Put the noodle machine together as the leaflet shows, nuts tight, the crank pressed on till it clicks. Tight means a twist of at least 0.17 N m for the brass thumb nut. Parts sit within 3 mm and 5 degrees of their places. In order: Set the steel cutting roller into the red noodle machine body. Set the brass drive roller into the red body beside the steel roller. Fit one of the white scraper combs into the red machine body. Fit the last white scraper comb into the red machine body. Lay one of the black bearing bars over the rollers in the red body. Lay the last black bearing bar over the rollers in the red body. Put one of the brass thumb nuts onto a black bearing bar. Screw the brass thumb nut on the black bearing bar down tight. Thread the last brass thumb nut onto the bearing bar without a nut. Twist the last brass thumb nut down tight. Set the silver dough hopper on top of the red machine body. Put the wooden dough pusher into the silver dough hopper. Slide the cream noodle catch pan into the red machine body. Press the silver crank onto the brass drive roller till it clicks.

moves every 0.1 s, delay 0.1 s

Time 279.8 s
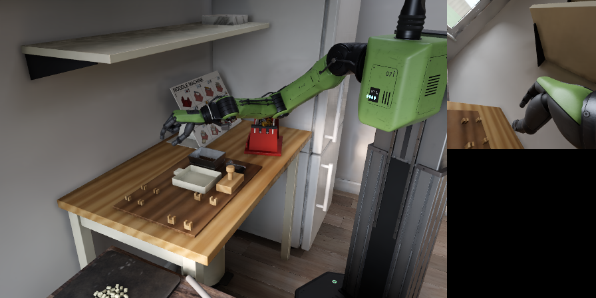C524 R453611520438579495425439475018t515524625i515570625m507543574r490540566e553600580

Rt500472500i504526500m498530545
Rt500471497i507526497m497551541
Rt501480497i506519497m500550524
Ri505510498m502537506
Rt500496499
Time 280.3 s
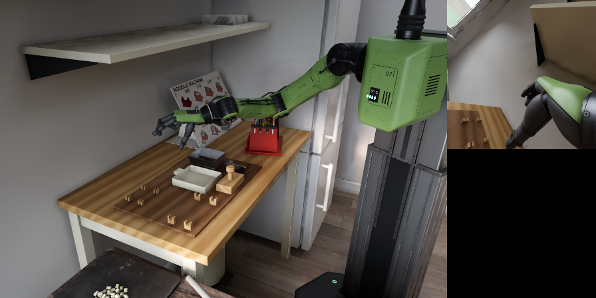C524 R453611520438579495425439475089t515492624i522603625m504588625r490540566e553600580

Ri501500500
R499501501t500505501i500494501m501492500
R497505504500498501500t500511501i500487501m501487500
R496510507500495502500t500513501m500487500
R494514511500492503500t500513500m500488500
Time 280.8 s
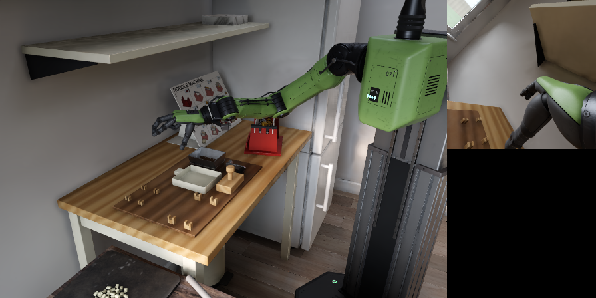C524 R453612520438578494425439474090t515493624i524599627m506598625r490540566e554600581

R494518515499490503500t500512500i500493499m500488500
R496520517499488502500t500513500i500489500m500488500
R499521519499487502500t500513500i500489500m500488500
R502520521500487501500t500511500i500489500m500488500
R505519522500487500500t500510500i500488500m500488500
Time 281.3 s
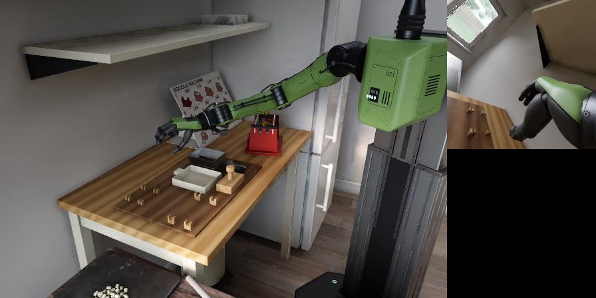C524 R450621528437576482434436461053t515513624i524583626m506579625r490540566e556593589

R509517523499486499500t500509500i500488500m500489500
R512516524499486498500t500509500i500488500m500495500
R516514526499486497500t500503500i500494500m500496500
R519512527499485497500t500503500i500496500
R522509528499485496500
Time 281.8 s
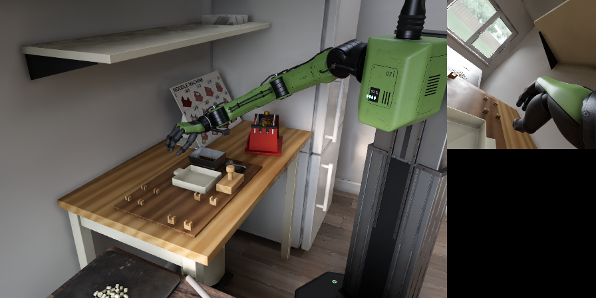C524 R455630540445577466444436447025t515526625i524566626m506566625r490540566e557584596

R524507528499485495500t500506499i500496499m500497499r500500499
R527504530499485494500t500501500i500499500m500499500r500501500
R530502531499485493500t500501500m500501500
R532499532499485492500r500500501
R534497532499485491500
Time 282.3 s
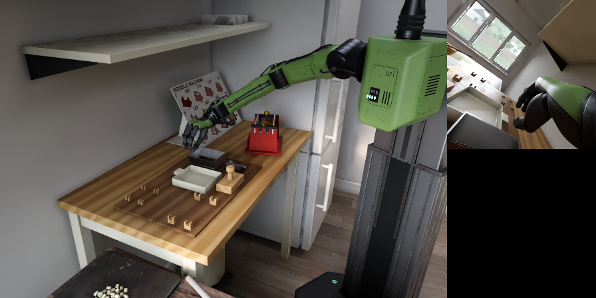C524 R469634556464580452455440434019t515529624i524564626m506563625r490541566e557575600

R535496532500486491500
R533497528501488492500
R525502520501493494500
R516505511501497496500
R508504504
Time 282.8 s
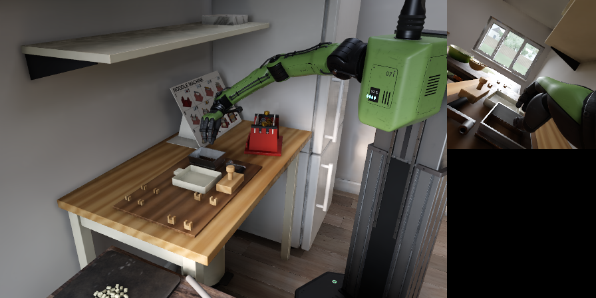C524 R486633571486584447462446425020t515529624i524564626m506565625r490540567e556568602

hold
R500500500
hold
hold
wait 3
R503507507502502501500
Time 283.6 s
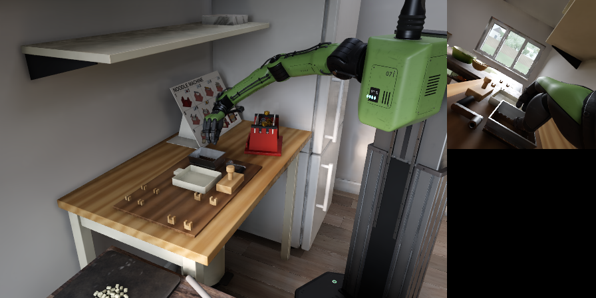C524 R488635573488584447462447424020t515529624i524564626m506565625r490540567e557568602

R505515512503504502500
R503519508504505503500
R500519500505504503500
R498517495505504503500
R497515494505504503500
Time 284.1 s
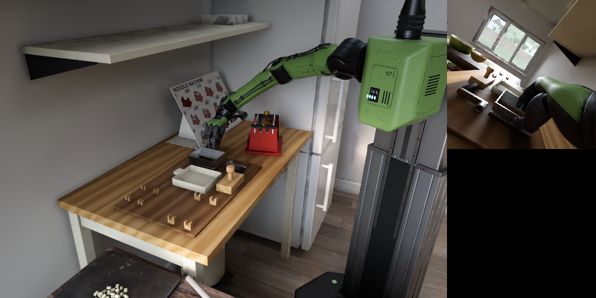C524 R489643576481587454459450423020t515529624i524564626m506565625r490540567e559570603

R497510494
R498506496502502501500
R499503498501501501500
hold
hold
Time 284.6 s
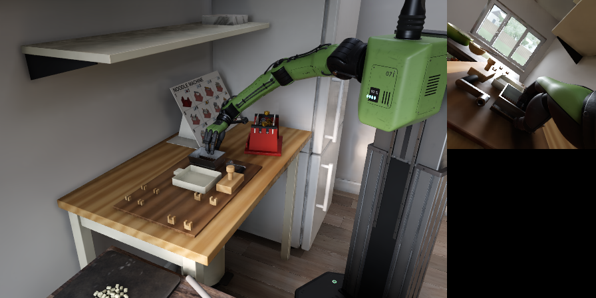C524 R487647574477588458458452423020t515529624i524564626m506565625r490540567e561572603

Rt500505500i500495500m500496500
Ri500494500m500495500
Rt500505500i500494500
Rt500505500i500493500m500495500
Rt500504500i500494500m500495500
Rt500504500i500493499m500495500
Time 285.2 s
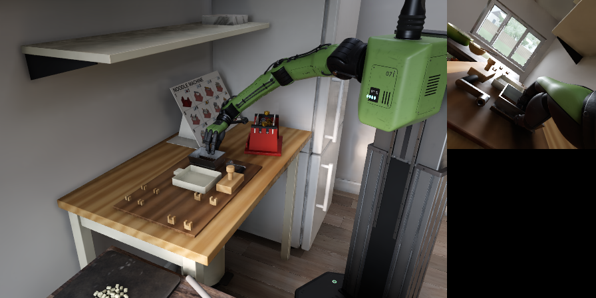C524 R487647574477588458458452423009t515534624i524557626m506559625r490540567e561572603

Rt500505500m500495500
Rt500505500i500498499m500495500
Rt501509497i498495498m500497498r500500499
Rt503526488i496486494m499490493r500500497
Rt506540476i494478489m498482488
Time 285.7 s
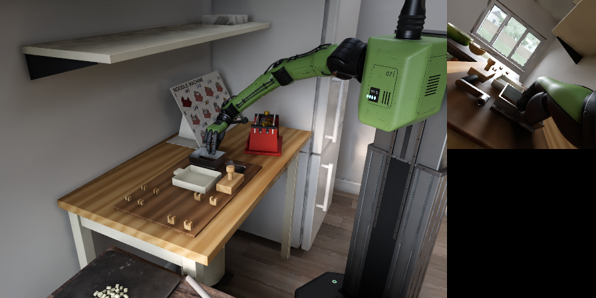C524 R487647574477588458458452423000t515538625i524553626m506553626r490540566e561572603

Rt507542472i493476487m498480487r500500497
Rt506542473i492475487r500500497
Rr500500497
Rr500500497
Rt507542473r500500497
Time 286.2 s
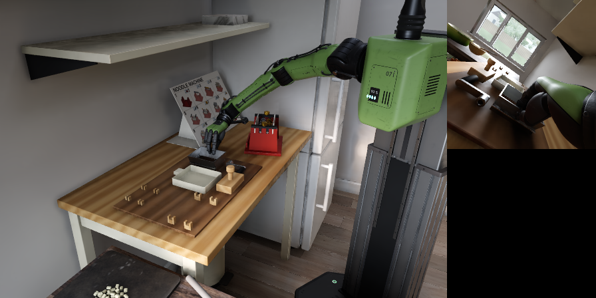C524 R487647574477588458458452423000t515541624i524552626m506552624r490540561e561572603

hold
Rr500501497
R500495500500498499500
R500489500499497499500
R499485500498496498500i492475486m498481488r500501499
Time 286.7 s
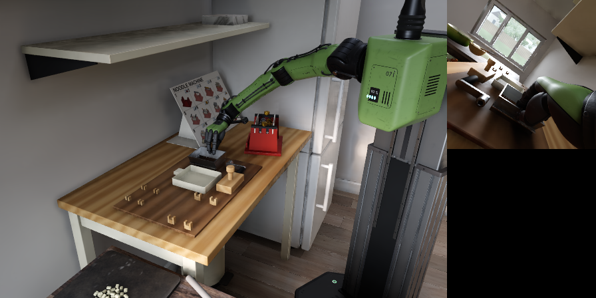C524 R488646574478588458458452423000t515541624i524551626m506552624r490541557e560572603

R499483500497496498500
R498480499497495498500
R495476497496495499500m498479487r500501499
R489470490494496500500
R482467481493497501500
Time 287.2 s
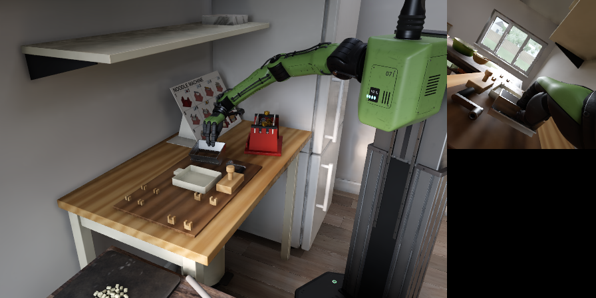C524 R487638573484587453462450422000t515541624i524552626m506553625r490542556e556567602

R474473469493502503500
R470483461494507505500
R470492459496510506500
R473497461497512506500
R476498464497512506500
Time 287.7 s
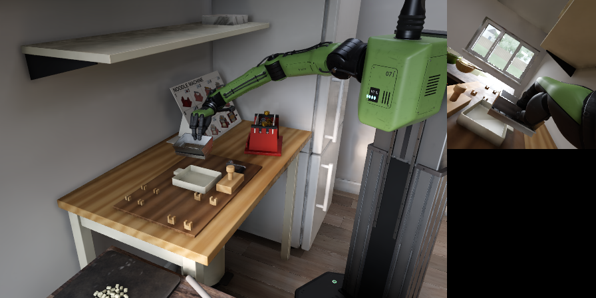C524 R473625557477580444462440430000t515541624i524552626m506553625r490543555e553567600

R479497465498512506500
R481497466498513505500
R483496468498513504500
R486494469499512504500
R488493470499512504500
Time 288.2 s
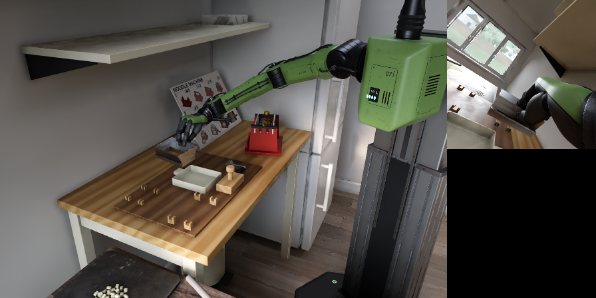C524 R462623538458575448453434442000t515541624i524552626m506553625r490543555e555576598

R491492471499512503500
R493490472499512502500
R495488474499511501500
R497487476499511501500
R500486477500511501500
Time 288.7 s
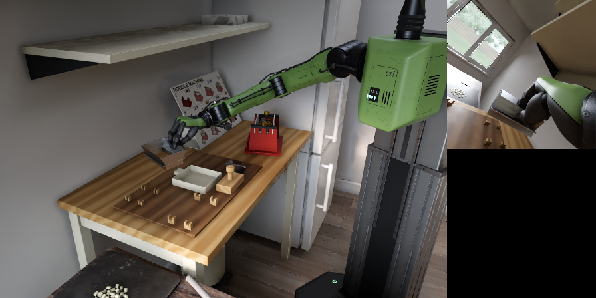C524 R457618524445572458445431453000t515541624i524552626m506553625r490543555e555584594

R502485478500511500500
R504484480499510500500
R506484481499510499500
R508485484499509499500
R509486486500508499500
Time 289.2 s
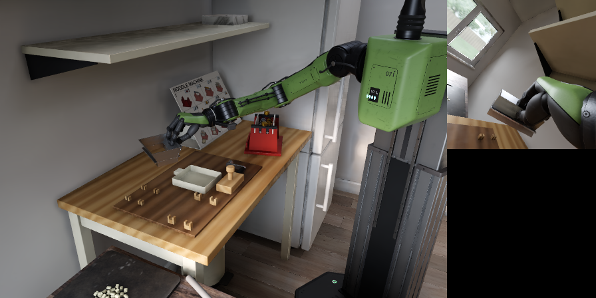C524 R458610513439573469436431466000t515541624i524552626m506553625r490543555e556593589

R508488490500506499500
R506492494500505499500
R503496497
Rt507540474i492474485m498478485
hold
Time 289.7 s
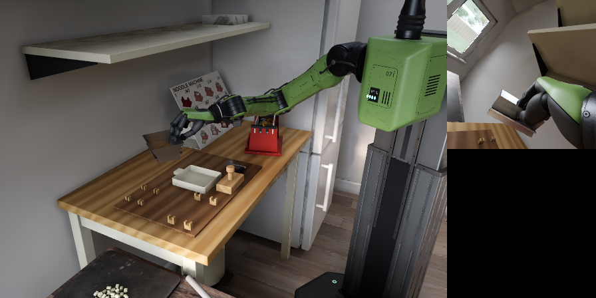C524 R462606509438574476431433472000t515541624i524552626m506553625r490543555e555598584

hold
hold
hold
hold
B498500496
B492500483
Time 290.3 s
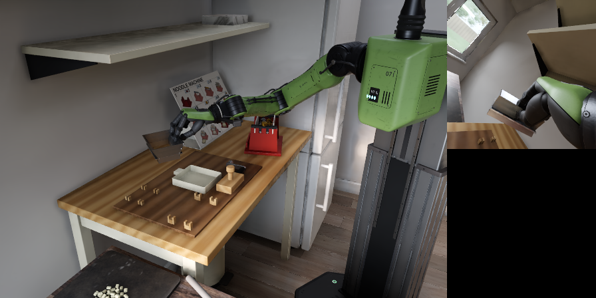C524 R462606509438574476431433472000t515541623i524551626m506553625r490543555e555598584

B484500467
R503497503 B476501454
B471501447
R502497501 B468501443
B469501443
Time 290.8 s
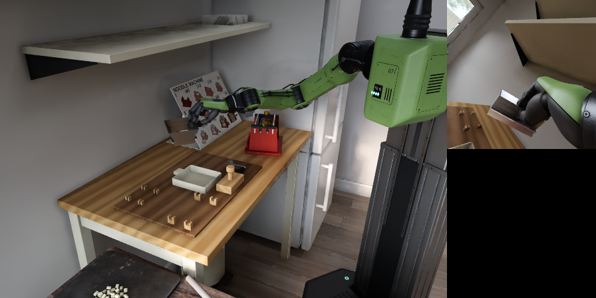C524 R475606545434574487427433485000t515541623i524551626m506553625r490543555e577597600

B473501447
B478500458
B485500472
B493500487
R497501497 B493500492
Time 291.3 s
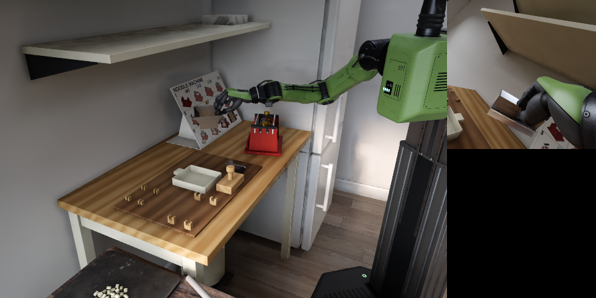C524 R495605576433574497426433497000t515541623i524551626m506553625r490543555e607597616

B482500485
B466500475
R507495503 B452501469
B444501464
B441501461
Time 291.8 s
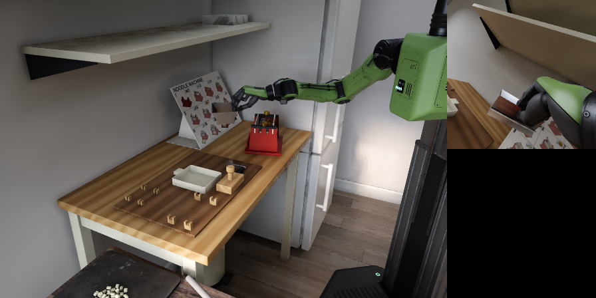C524 R516606592433574503426433503000t515541623i524551626m506553625r490543555e628598621

B444501463
B450501465
B460500472
B474500481
R496500498 B489500491
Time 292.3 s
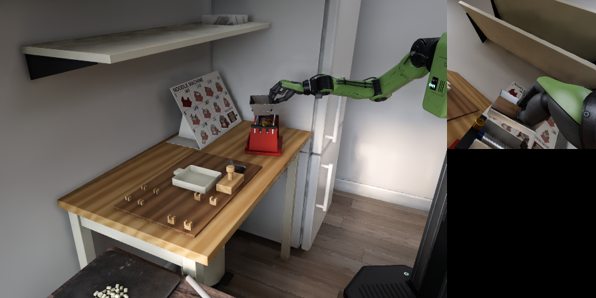C524 R553605613434574511427433512000t515541623i524551626m506553625r490543555e670597629

hold
R495502499t508540475
hold
R503498500
hold
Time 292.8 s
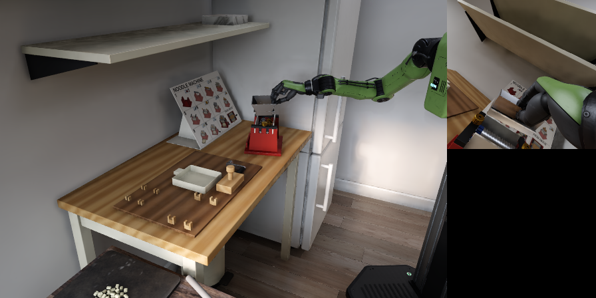C524 R554606614434574512427433512000t515541623i524551626m506553625r490543555e673598629

hold
hold
hold
hold
hold
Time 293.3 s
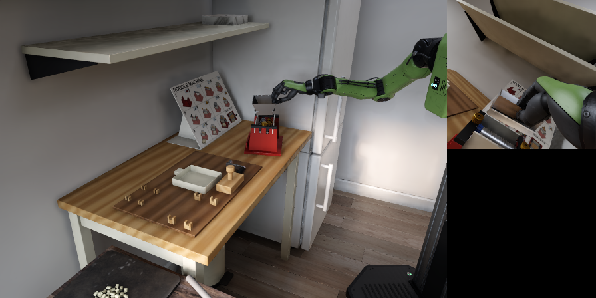C524 R555606614434574512427433513000t515541623i524551626m506553625r490543555e674598629

hold
hold
hold
R502506501498503498500
R504512502496506496500
R503515501496505497500
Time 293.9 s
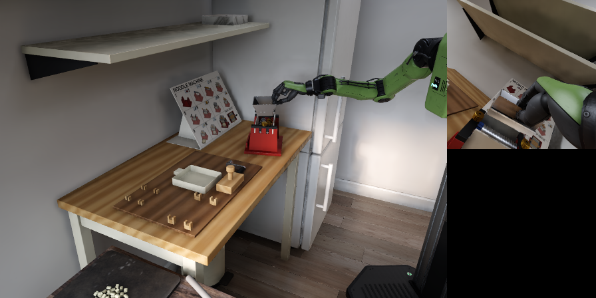C524 R555608615436576512426435516000t515541623i524551626m506553625r490543555e674598629

R501515500498503498500
R500512501499501498500
R499507500
R498503500
R497501500
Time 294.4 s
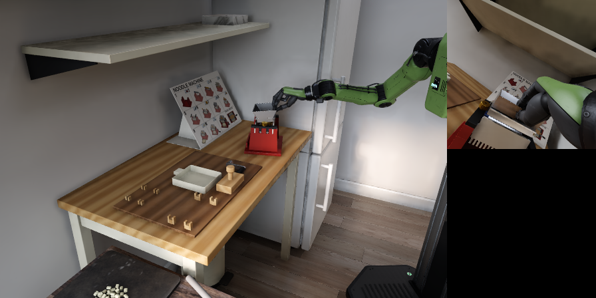C524 R556614615439579512424438521000t515541623i524551626m506553625r490543555e674603625

R498502500
R499505500
R500505500
R501504500500500500500
R502505499500500499500
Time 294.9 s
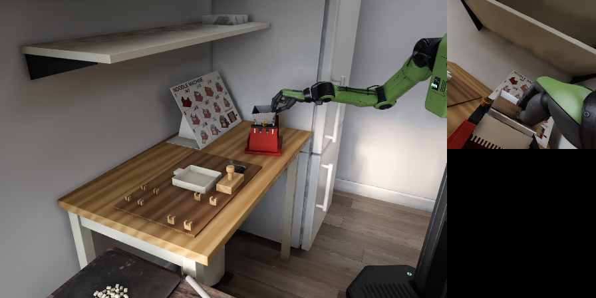C524 R555616615440579512424439521000t515541623i524551626m506553625r490543555e674604623

R502507499
R501506500
R501504500500500499500
hold
hold
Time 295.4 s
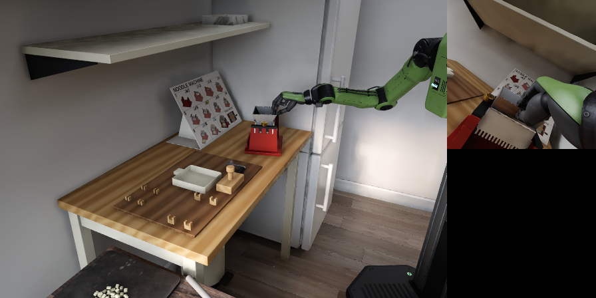C524 R556619615441580512423440521000t515541624i524551626m506553625r490543555e675605623

hold
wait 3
R501500499
hold
hold
R501500500
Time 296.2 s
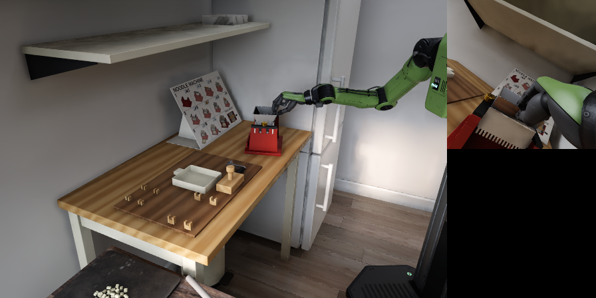C524 R556619615441580512423440521000t515541624i524551626m506553625r490543555e675605623

hold
Rt508539476i492473485m498478485
Rt506531483i494479489m498483489
Rt502511496i498493497m499494497
Rt500499500i500501500m500501500
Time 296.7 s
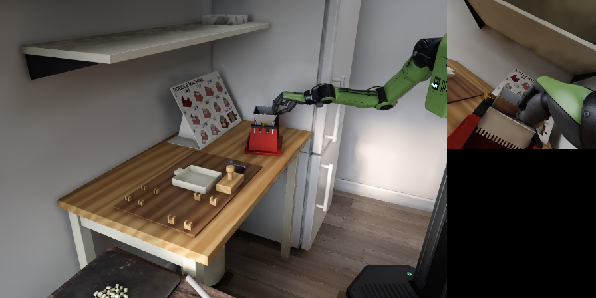C524 R556619615441580512423440521000t515541624i524551626m506553625r490543555e675605623

Rt500499500i500503500m500502500
Rt500498500i500503500m500503500
Rt500497500i500504500m500504500
Rt500492500i500509500m500508500r500498505
Rt500494500m500506500r500499505
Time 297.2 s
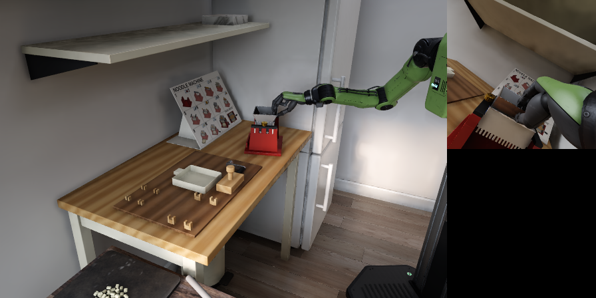C524 R556619615441580512423440521004t515537624i524555626m506556625r490543555e675605623

Rr500499505
Rr500499506
R501499499
R505492498r500499504
R509485499499501500500
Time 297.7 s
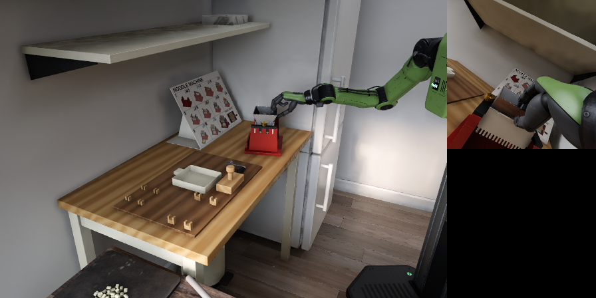C524 R557619615441580512423440521016t515531624i524563626m506562625r490540565e675605623

R511478504499503500500r500500501
R511476513499507499500
R508477530498517497500
R506480545497526497500t500495500i500504499m500505500
R507485551495531496500t500487500i500513499m500513500
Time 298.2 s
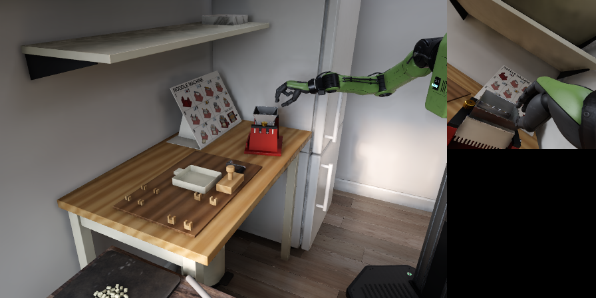C524 R562608624446582519426443536017t515531624i524563626m506562625r490540566e676593632

R510490551494533496500t500487500i500513500m500513500
R513495545492533495500
R517498539491532494500
R520501531489531493500
R522503523488531492500
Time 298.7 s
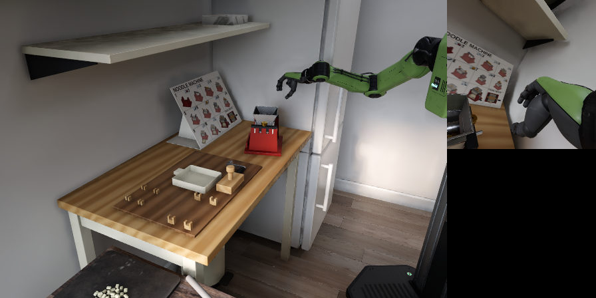C524 R569605648470590533456457579043t515518624i524576625m506576625r490540566e666594631

R522505512487528491500
R520506504487524491500
R515505498489518493500
R511504497492512495500
R506502498496506497500
